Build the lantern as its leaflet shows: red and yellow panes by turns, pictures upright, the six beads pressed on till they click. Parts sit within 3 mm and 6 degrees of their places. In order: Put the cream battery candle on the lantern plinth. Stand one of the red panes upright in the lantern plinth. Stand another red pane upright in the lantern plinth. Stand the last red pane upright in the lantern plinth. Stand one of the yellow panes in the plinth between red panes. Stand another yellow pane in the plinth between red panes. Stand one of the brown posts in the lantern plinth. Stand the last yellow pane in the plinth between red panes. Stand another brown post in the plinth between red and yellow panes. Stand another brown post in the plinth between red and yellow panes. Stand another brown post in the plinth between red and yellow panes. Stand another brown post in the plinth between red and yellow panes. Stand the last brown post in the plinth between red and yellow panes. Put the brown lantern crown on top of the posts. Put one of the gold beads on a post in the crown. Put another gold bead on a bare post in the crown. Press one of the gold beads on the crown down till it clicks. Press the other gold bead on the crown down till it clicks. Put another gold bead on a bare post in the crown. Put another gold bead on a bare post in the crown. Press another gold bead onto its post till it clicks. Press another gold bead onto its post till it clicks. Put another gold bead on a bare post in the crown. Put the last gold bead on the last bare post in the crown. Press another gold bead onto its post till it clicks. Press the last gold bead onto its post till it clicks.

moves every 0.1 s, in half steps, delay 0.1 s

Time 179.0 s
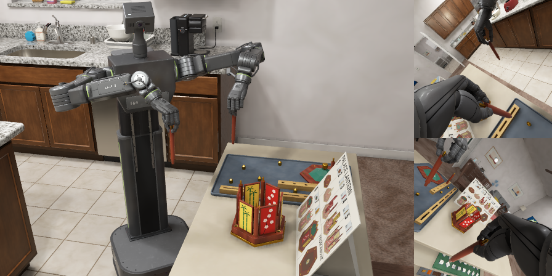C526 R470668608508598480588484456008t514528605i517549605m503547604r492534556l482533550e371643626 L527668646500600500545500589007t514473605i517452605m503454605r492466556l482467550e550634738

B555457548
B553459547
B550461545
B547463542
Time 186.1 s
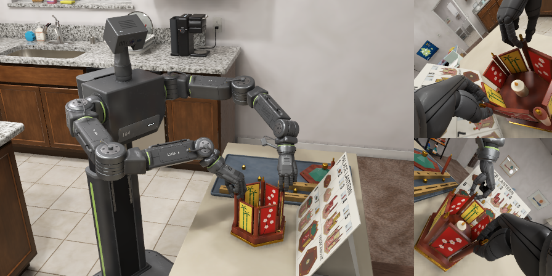C526 R524709565511599494596488475008t514528605i517549605m503547604r492534556l482533550e426664545 L565710577502600503507496600007t514473605i517452605m503454605r492466556l482467550e535651664

Rt499501500i501499500m500500501 L496496502t499499499i500500501m500499500
R499496502i500499500 Lt500499500i500500501m501500500
Rt500499500i500501500m500500499 L496494502t500501500i500500499m500499500
R497492500m500501499 L497492500i500499499
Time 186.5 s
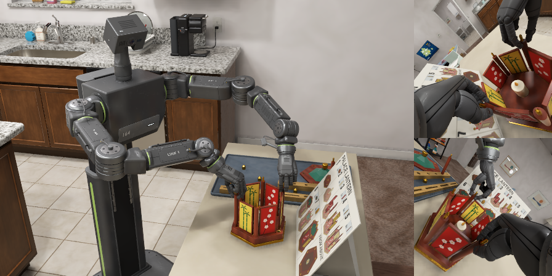C526 R524709565511599494596488475010t513526605i518549606m503548606r492534556l482533550e426664545 L565709577502600503507497600010t513474605i518451606m503453605r492466556l482467550e535651664

R497476500t501499500i499502500m500502499 L497478500t500501500i500498499m499499500
R493458499t500498500i499503500m500503500 L494462501t500502500i500497500m499498500
R475440496500496503500t500495499i500506499m500506500 L485442506500496500500t500505500i500494500m499493500
R452438490501492506500t499492500i501509500m501510501 L469432514500492500500t500508500i501490501m501488500
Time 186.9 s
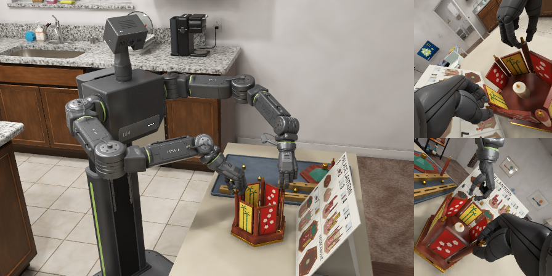C526 R524704565511599494596488475014t514525605i517552606m503550604r492534556l482533550e426662545 L564706577502600503507497600013t513476605i518449605m502451605r492466556l482467550e535649664

R416456480504488508500i502508500m501509501e433468465 L442448525500484500500t500506499e504444549
R390480472506484512500i502505500m502506500 L412472537499476502500i502495500m502493500e503438564
R374498466507482513500t500499500i502502500m501503500 L392494547499472502500m502498500
R374504466507480513500m501501500 L383502551498470503500t499500500i501499500m502499500
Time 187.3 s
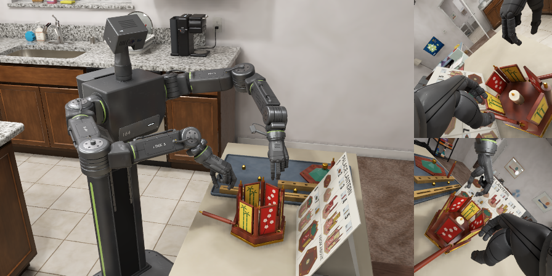C526 R507698561506600497598494483030t513518605i519560605m505560605r492534556l482533550e411657537 L552698582502600503494497600030t513482604i519440605m504440605r492466556l482467550e536637675

R394506473506484512500 L386504550498470503500e496460550
R421506481504488511500 L393504548496470505500e498480542
R455504490502492507500 L413504539498476503500
L438504527498482503500
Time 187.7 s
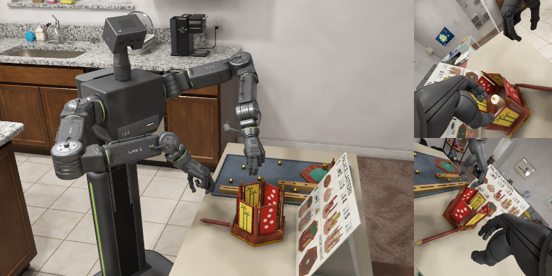C526 R492699557501600499600499491030t513518605i520561605m505561605r492534556l482533550e397656534 L534698590501600501477499597031t512482604i520439606m505439605r492466556l482467550e536632684

L465502516
hold
hold
hold
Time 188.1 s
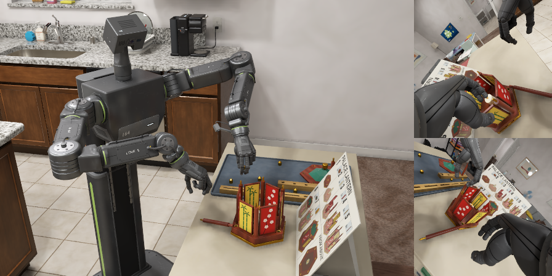C526 R492699557500600500600500492030t513518605i520561605m505561605r492534556l482533550e397656534 L530699591500600500473500596031t512482604i520439606m505439605r492466556l482467550e535632685

hold
hold
hold
L500500503
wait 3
R504512508498490499500t500503500i500497500m500497500
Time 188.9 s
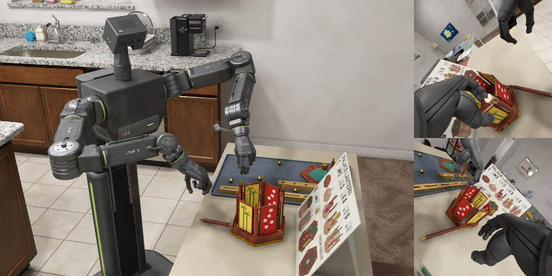C526 R492699557500600500600500492030t513518605i520561605m505561605r492534556l482533550e397656534 L530699592500600500473499596031t512482604i520439606m505439605r492466556l482467550e536632685

R510526516494478498500t500508498i500496499m500497499r500500499
R517540524492466497500t500502500i500498500m500498500
R522546527491460495500
R522550527489458494500
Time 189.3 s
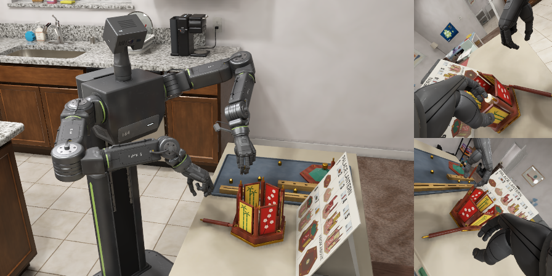C526 R494704559501600497600499506023t513522604i520558605m505558605r492534555l482533550e398658534 L530699592500600500473499596031t512482604i520439606m505439605r492466556l482467550e536632685

R523550529489456494500t500499500
R520552529489456494500
R522552527489456494500e531518509
R522552527489456494500
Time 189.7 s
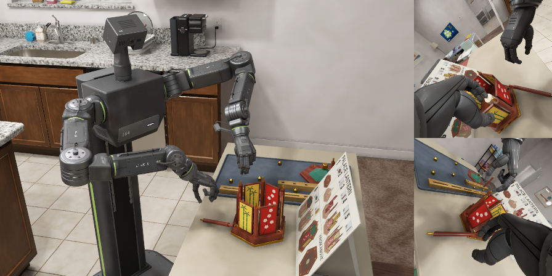C526 R498713564505599491595498532025t513521605i520558605m505558605r492534555l482533550e403663536 L530699592500600500473499596031t512482604i520439606m505439605r492466556l482467550e535632685

R523550529489456494500
R523550529491458495500
R520550529491458495500
R522550527489456494500
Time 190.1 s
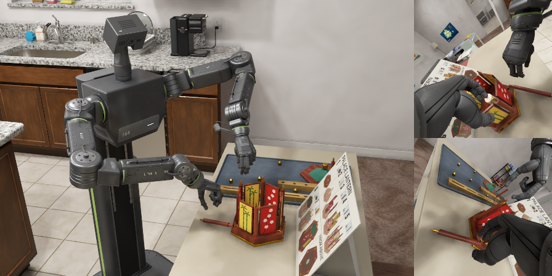C526 R503723569512599487582498558025t513521604i520558605m505558605r492534555l482533550e410667538 L530699592500600500473499596031t512482604i520439606m505439605r492466556l482467550e536632685

R520550526489456494500
R519546525491460495500
R515538522492466497500
R510524516495478496500
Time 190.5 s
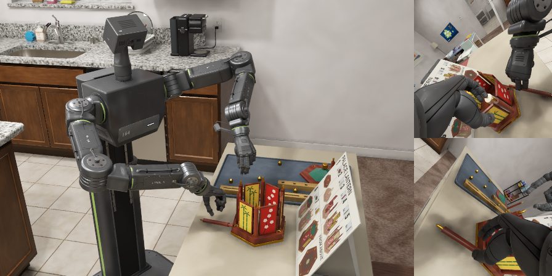C526 R507731573517597486565500576025t513521604i520558605m505558605r492534555l482533550e416672542 L530699592500600500473499596031t512482604i520439606m505439605r492466556l482467550e536632685

R504512508497490498500
hold
hold
hold
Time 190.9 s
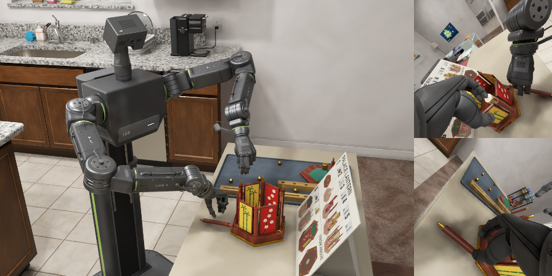C526 R508733574519597485562500579025t513521604i520558605m505558605r492534555l482533550e417674543 L530699592500600500473500596031t512482604i520439606m505439605r492466556l482467550e536632685

R501514498
R505530497
R507540495498498499500
R507540495
R504528498
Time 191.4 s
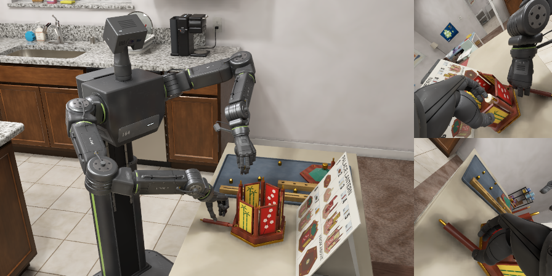C526 R509738573519597485561500579025t513521604i520558605m505558605r492534555l482533550e418677544 L530699592500600500473499596031t512482604i520439606m505439605r492466556l482467550e536632685

hold
hold
hold
R497498500
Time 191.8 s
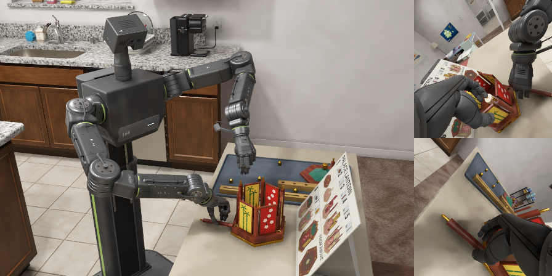C526 R510741573520597485561500579025t513521604i520558605m505558605r492534555l482533550e419678545 L530699592500600500473500596031t512482604i520439606m505439605r492466556l482467550e536632685

hold
R497500500
R497502500
R500504500
R500506500
R500506500
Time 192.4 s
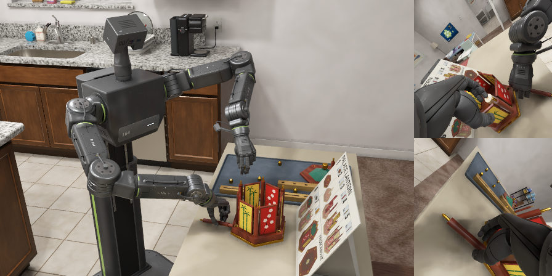C526 R510741572520597485561500579025t513521604i520558605m505558605r492534555l482533550e419679545 L530699592500600500473500596031t512482604i520439606m505439605r492466556l482467550e536632685

R498506499
R498506499
R500506500
R499506502
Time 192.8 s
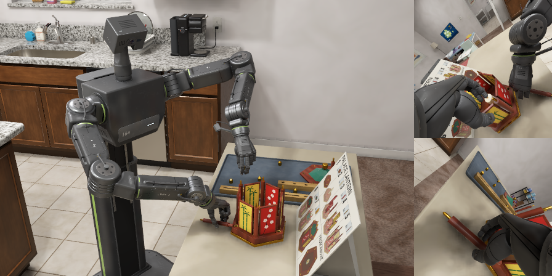C526 R510742572520597485561500579025t513521604i520558605m505558605r492534555l482533550e419679546 L530699592500600500473500596031t512482604i520439606m505439605r492466556l482467550e536632685

R499502502e509496502
hold
hold
hold
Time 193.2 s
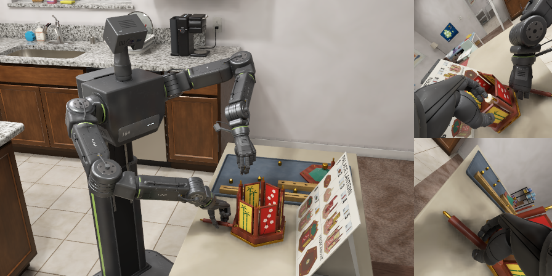C526 R510743572520597485561500579025t513521604i520558605m505558605r492534555l482533550e419679546 L530699592500600500473500596031t512482604i520439606m505439605r492466556l482467550e536632685

hold
Rt500506500i500494500m500494500
Rt500510500i500489500m500490500
Rt500505499i500497499m500498499
Rt500501500i500498500m500499500
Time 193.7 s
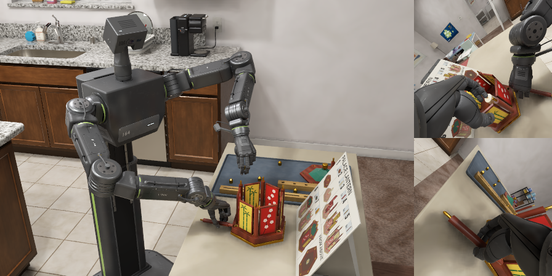C526 R510743572520597485561500579011t513527604i520551606m505551605r492534555l482533550e420679546 L530699592500600500473499596031t512482604i520439606m505439605r492466556l482467550e536632685

Rt500504500i500497500m500497500
Rt500503500i500497500m500497500
Rt500504499i500497499m500497499r500500498l500500498
Rt500505499i500496499m500497499
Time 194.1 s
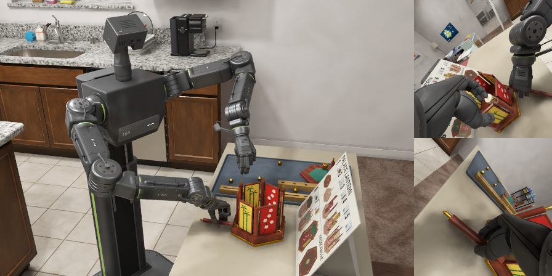C526 R510743572520597485561500579009t513529605i520550606m505550605r492534555l482533550e420679546 L530699592500600500473499596031t512482604i520439606m505439605r492466556l482467550e536632685

Rt500504499r500500497
Rl500501498
hold
Rm500499500r500501499
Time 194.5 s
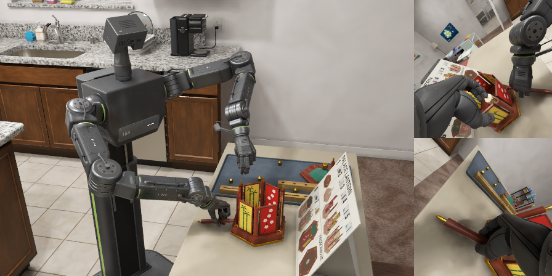C526 R510743572520597485561500579003t513532604i520547605m505547604r492534552l482534547e420679546 L530699592500600500473500596031t512482604i520439606m505439605r492466556l482467550e536632685

hold
Rr500501499
Rt500502500i499498500
hold
